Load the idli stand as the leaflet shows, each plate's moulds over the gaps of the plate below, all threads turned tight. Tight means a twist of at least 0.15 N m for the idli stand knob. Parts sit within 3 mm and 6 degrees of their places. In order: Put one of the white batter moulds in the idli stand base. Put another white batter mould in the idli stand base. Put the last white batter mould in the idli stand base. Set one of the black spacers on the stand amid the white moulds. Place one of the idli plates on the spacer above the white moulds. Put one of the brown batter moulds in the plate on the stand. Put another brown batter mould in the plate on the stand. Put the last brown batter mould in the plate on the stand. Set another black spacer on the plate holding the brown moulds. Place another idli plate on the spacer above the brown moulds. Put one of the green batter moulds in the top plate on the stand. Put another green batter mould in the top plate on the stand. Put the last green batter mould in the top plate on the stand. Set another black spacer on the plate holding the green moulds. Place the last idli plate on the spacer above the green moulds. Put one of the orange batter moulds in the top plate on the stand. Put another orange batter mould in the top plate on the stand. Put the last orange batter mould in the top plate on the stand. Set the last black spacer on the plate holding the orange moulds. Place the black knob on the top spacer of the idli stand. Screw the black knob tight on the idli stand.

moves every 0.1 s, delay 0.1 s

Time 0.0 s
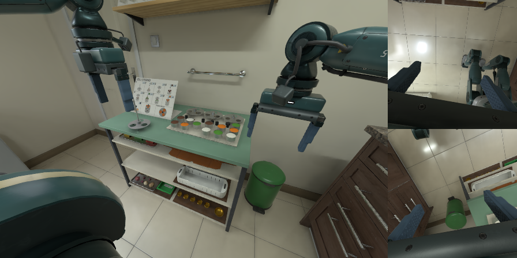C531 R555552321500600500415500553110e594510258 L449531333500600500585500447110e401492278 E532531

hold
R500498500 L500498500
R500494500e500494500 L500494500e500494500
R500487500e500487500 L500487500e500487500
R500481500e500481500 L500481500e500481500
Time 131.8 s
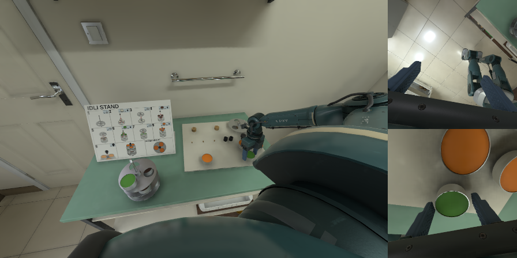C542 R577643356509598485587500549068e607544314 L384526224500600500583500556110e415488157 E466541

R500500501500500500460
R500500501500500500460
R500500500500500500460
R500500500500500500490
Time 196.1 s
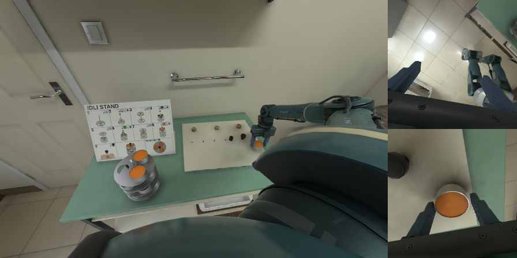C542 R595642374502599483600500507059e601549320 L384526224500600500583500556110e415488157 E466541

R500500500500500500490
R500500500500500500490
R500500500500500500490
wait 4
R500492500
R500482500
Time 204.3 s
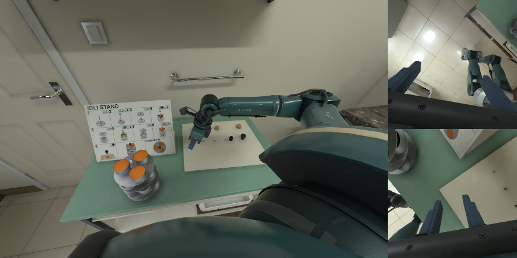C542 R502611350471595509527500596037e588550330 L384526224500600500583500556110e415488157 E466541

R551515534503500511500
R551515534503500511500
R551515534503500511500
R551514534504500511500
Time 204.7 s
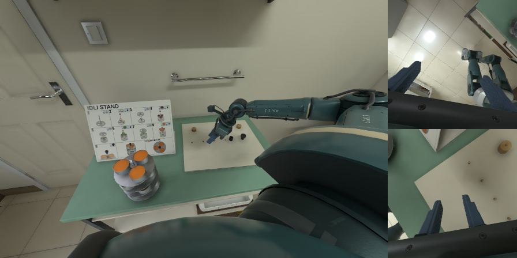C542 R521616363457590512527500596037e604544317 L384526224500600500583500556110e415488157 E466541

R552514535504500511500
R551514534504500511500
R552515534503500511500
R549515533503499511500
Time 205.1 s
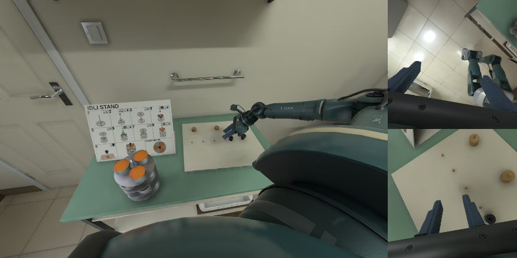C542 R546623379442580517528500596037e608541312 L384526224500600500583500556110e415488157 E466541

R545516531503499510500
R533516523503500507500
R520515514503500504500
R508510506502500502500
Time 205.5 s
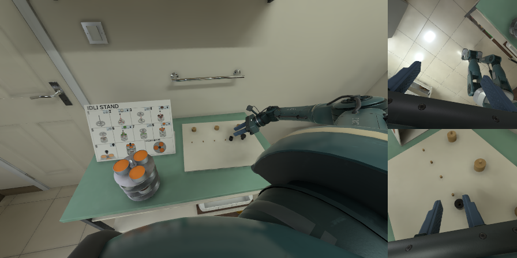C542 R562630389433572519527500596037e604547317 L384526224500600500583500556110e415488157 E466541

hold
hold
R497504501
R493510502500498500500
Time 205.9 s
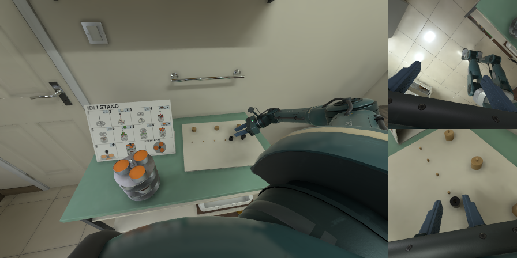C542 R563631390432571519527499596037e603550318 L384526224500600500583500556110e415488157 E466541

R489519503500496500500
R488525504500496500500
R492522503
R497516501
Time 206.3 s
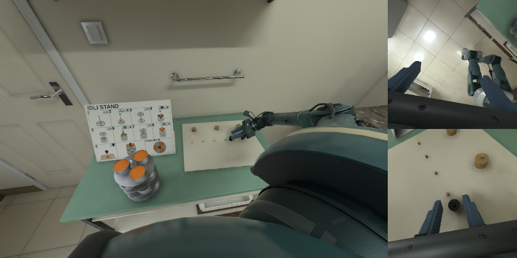C542 R560638392431571516523500597037e598556321 L384526224500600500583500556110e415488157 E466541

R500508500
R500503500
hold
R500500500500500500463
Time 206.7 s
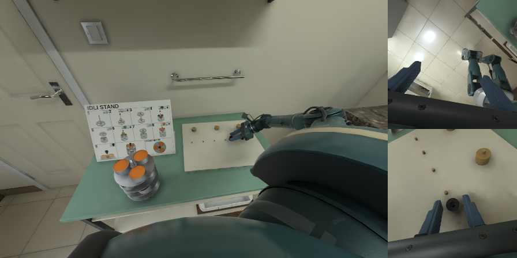C542 R559643392431571516523500597037e596559323 L384526224500600500583500556110e415488157 E466541

hold
hold
hold
hold
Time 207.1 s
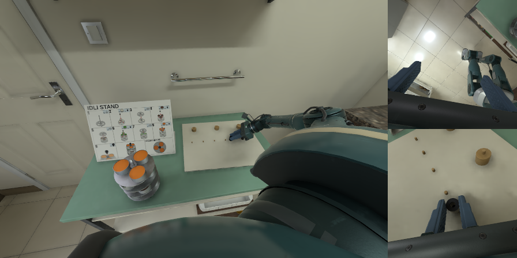C542 R559643392431571516523500597023e596559323 L384526224500600500583500556110e415488157 E466541

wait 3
R500492500
R500482499
R498469499500499500500
R494462496500498500500
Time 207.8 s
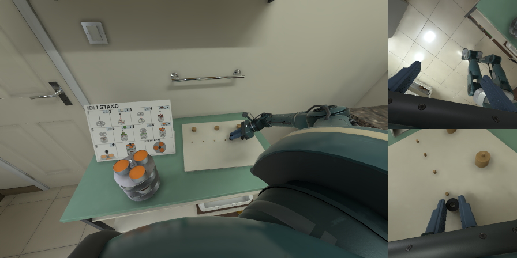C542 R559639392431571516523500597023e597556322 L384526224500600500583500556110e415488157 E466541

R480465488500495500500
R465474478500492500500
R456480473500491500500
R454482471499490500500
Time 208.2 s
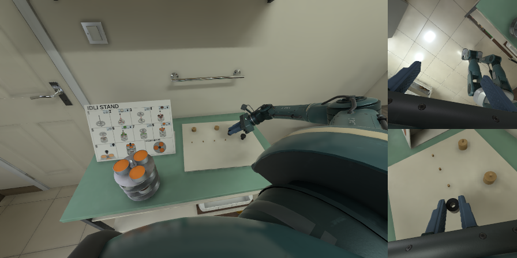C542 R551626387431571512516499599023e603548318 L384526224500600500583500556110e415488157 E466541

R454484471499490501500
R455484472500490501500
R454484471500490500500
R455484471500490500500
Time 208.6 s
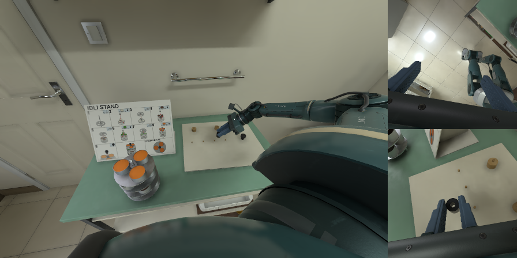C542 R532619375429571502502500600023e605545317 L384526224500600500583500556110e415488157 E466541

R454484471500489500500
R455484471500489500500
R455484471499490500500
R455484472499490501500e486503514
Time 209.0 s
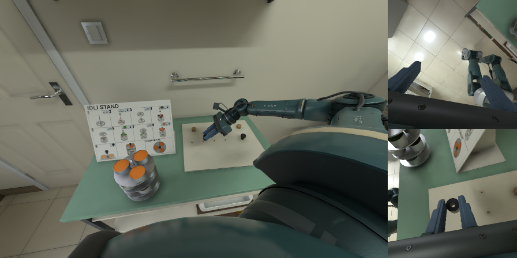C542 R515613365430571493489499599023e602547319 L384526224500600500583500556110e415488157 E466541

R454484471500490501500
R454484472500490500500
R456485471500490500500
R456484472500490500500
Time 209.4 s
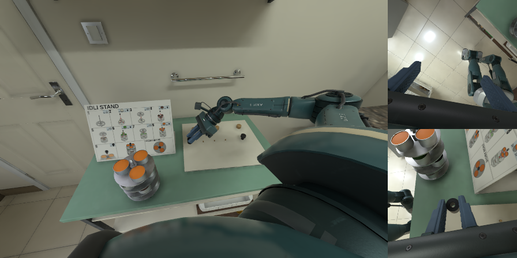C542 R496607353432571483475500597023e595549326 L384526224500600500583500556110e415488157 E466541

R455484471500490500500
R455484472500490500500
R455484472500490500500
R457484472500491500500e459499518
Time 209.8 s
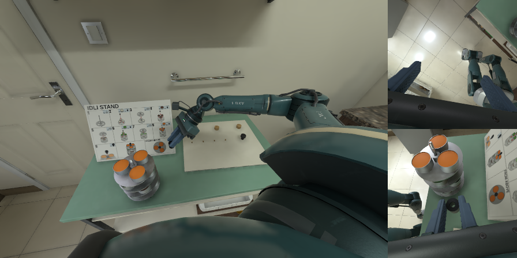C542 R475599339436571472459500591023e582552334 L384526224500600500583500556110e415488157 E466541

R456484472500491501500
R460486474500491501500
R469489480500493500500
R480492488500496500500
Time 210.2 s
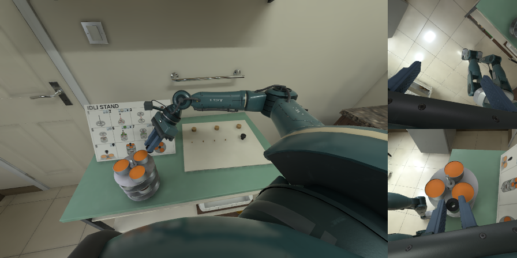C542 R457593328440571463447500585023e565552341 L384526224500600500583500556110e415488157 E466541

R491496494500498500500
R497499498
hold
hold
